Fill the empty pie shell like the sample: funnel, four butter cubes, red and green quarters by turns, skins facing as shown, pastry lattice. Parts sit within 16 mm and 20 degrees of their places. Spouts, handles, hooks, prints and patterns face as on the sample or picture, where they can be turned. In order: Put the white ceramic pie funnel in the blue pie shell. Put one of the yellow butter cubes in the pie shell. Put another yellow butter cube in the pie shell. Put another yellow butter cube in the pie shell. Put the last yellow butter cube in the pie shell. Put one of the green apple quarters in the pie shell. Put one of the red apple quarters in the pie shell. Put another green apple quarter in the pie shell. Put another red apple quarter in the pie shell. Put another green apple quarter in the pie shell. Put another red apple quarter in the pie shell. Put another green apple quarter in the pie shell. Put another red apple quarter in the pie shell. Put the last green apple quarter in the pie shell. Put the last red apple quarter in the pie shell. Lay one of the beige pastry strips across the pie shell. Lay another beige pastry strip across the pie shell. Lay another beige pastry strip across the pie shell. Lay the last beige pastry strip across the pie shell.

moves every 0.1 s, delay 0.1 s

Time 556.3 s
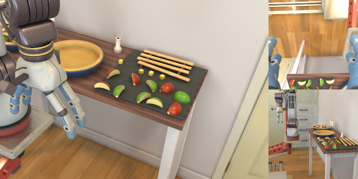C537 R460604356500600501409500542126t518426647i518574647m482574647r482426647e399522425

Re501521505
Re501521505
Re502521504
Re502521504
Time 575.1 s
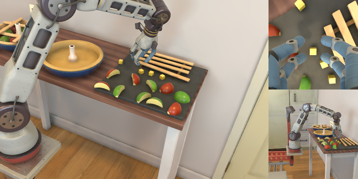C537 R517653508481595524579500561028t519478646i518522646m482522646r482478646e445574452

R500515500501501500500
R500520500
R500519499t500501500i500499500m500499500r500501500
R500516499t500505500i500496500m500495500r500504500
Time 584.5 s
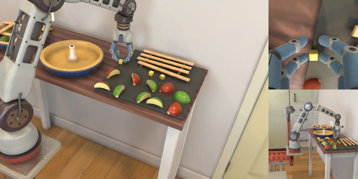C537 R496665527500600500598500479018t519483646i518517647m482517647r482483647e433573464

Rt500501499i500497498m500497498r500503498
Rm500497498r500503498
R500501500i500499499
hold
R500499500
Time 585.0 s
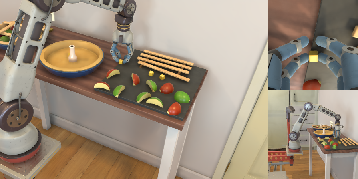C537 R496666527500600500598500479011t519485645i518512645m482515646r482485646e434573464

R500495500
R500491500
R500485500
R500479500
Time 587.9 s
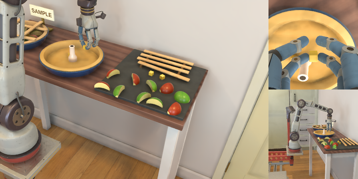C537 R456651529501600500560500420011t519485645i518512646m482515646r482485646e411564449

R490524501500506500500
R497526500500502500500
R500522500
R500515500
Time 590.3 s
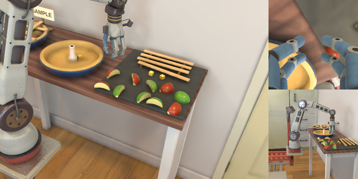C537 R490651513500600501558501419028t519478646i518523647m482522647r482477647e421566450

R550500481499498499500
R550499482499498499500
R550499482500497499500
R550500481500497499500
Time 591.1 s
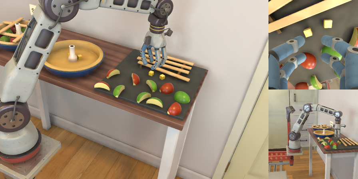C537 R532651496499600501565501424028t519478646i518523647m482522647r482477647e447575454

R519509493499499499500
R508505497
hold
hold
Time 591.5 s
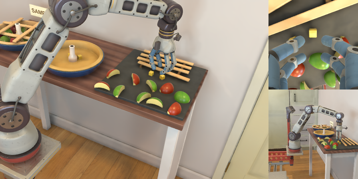C537 R539654493500600500566500425028t519478646i518523647m482522647r482477647e454579454

hold
hold
R500508500
R500516500
R499520500
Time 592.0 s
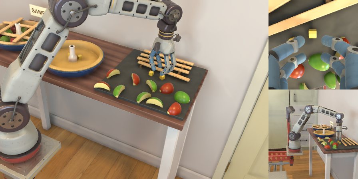C537 R539657493500600500566500425028t519478646i518523647m482522647r482477647e454579454

R499519500t500501500i500498500m500498500r500502500
R500516500t500505500i500495500m500495500r500505500
R501511501i500495500
R500507500t500505500i500495500m500495500r500505500
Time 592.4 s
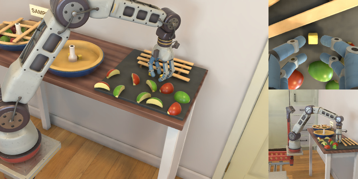C537 R539664493500600500566500425023t519481647i518520647m482520647r482480647e455580455

R500504500t500505500i500495500m500495500r500505500
Ri500495500m500495500r500505500
Rt500502499i500496499m500497499r500503499
Rr500502499
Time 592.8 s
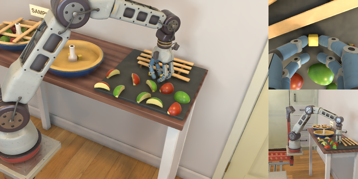C537 R539665493500600500566500425015t519485647i518516647m482514647r482485647e455581455

R500501500t500503499i500495498m500497499r500503499
hold
R500499500i500496499
R500495500
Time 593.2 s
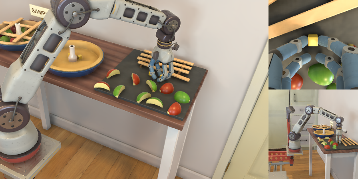C537 R539666493500600500566500425014t519485647i518515647m482511646r482488646e455581455

R500491500
R500485500
R499480500
R499477500
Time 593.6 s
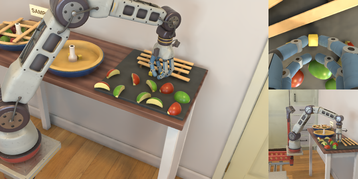C537 R539661493500600500566500425014t519485647i518515647m482511645r482489645e455580455

R500479500
R501487500
hold
R500500500
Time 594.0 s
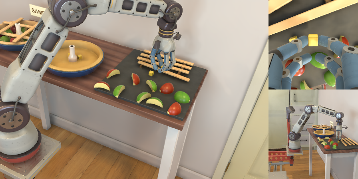C537 R539653493500600500566500425014t519485647i518515647m482511645r482489645e453579454

hold
R498500500
R491499501500501500500
R482497503
R468495506501501500500
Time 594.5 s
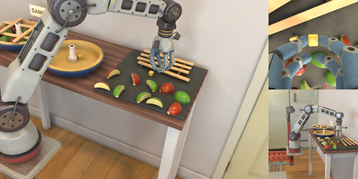C537 R537653493500600500565500424014t519485647i518515647m482511645r482489645e452578454

R455493508500502500500
R448492509500502500500
R446492510500502500500
R446492509500502501500
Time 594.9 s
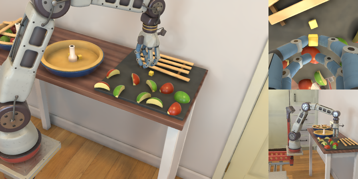C537 R520651497501600500563500423014t519485647i518515647m482511645r482489645e439571452

R446492509500502501500
R446492509500502501500
R445491510500502500500
R446492510500502501500
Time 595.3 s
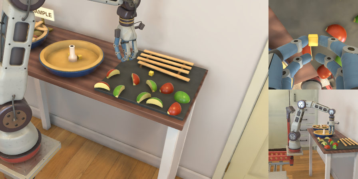C537 R497647501501600500561500421014t519485647i518515647m482511645r482489645e422565446

R446492509500503501500
R446492509
R446492509501502501500
R447492509501502501500
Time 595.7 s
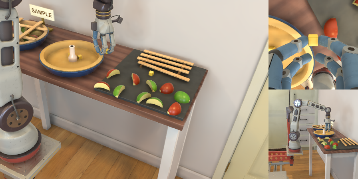C537 R473644506501600500558499419014t519485647i518515647m482511645r482489645e409563439

R446492509500502500500
R446492510500502501500
R446493510500503501500
R448498509
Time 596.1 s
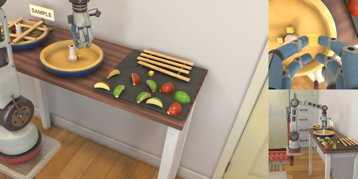C537 R450641511501600500556500417014t519485647i518515647m482511645r482489645e401562432

R451503509500502501500
R464512507
R478520504
R490533502
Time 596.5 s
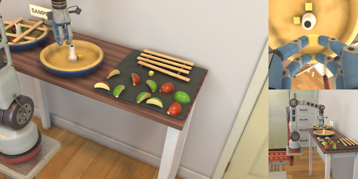C537 R430642515501600500553499415014t519485647i518515647m482511645r482489645e399562428

R497541501
R500541500
R501533500
R501523500
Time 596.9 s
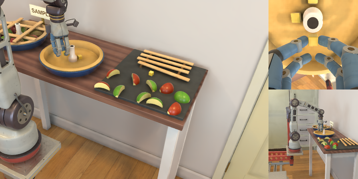C537 R428658515500600500553500415014t519485647i518515647m482511645r482489645e401562431

R500514500i500497499
R500507500t500501500i500499500
R500503500t500499500i500501500
R500501500m500501500r500499500
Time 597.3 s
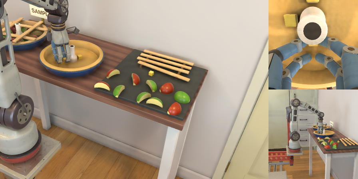C537 R428665515500600500553500415014t519485647i518516647m482511645r482489645e401562434

Rt500499500i500501500m500502500r500498500
Rt500499500i500501500
Rt500497500i500503500m500504500r500496500
Rt500495500i500505500m500507501r500493501
Ri500504500m500507501r500493501
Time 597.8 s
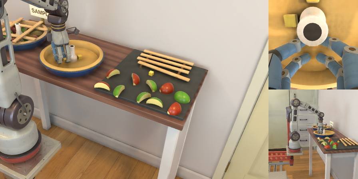C537 R428665515500600500553500415020t519482647i518518647m482514645r482486645e402562434

Rm500506501
R500497500
R500489500r500498500
R500477500t500499499i500501499m500503500r500497500
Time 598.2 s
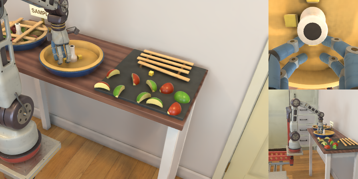C537 R428664515500600500553500415026t519479647i518521647m482520646r482480646e401562434

R500464500t500499500
R502459499i500501500
R507464499
R518474498500498500500
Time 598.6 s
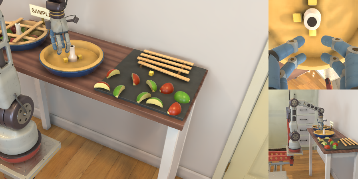C537 R429649515500600500553500415028t519478647i518522646m482522646r482478646e400562429

R534484495500495500500
R546492493500494500500
R553499492500493500500
R556503492500492499500
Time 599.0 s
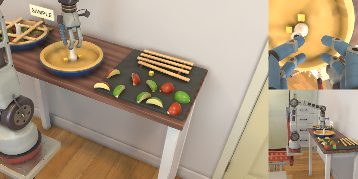C537 R444643512499600501559501419029t519478647i518523647m482523646r482477646e400562430

R556505492499492499500
R556506492499492499500
R556506492500492499500
R556506492500493499500
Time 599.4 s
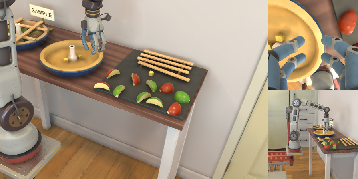C537 R468645508499600500568501427029t519478647i518523647m482523646r482477646e406562438

R556506492500493499500
R556506492500492499500
R556505492500492499500
R555505493499492499500
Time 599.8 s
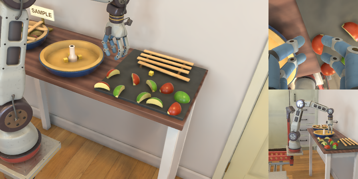C537 R492647504500600501576501435029t519478647i518523647m482523646r482477646e418564445

R555505492499493499500
R555507492500493500500
R554509492500493500500
R546511494500493499500
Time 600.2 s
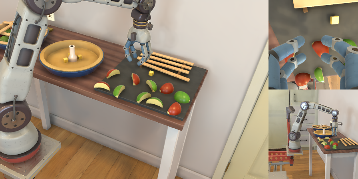C537 R516650500499600500583501444029t519478647i518523647m482523646r482477646e434570451

R532512496500495499500
R518510498
R507506499
hold
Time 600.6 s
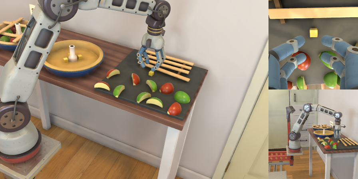C537 R528654498500600500586500449029t519478647i518523647m482523646r482477646e446575454

R500500500
hold
R500503500
R499509500
R499516500
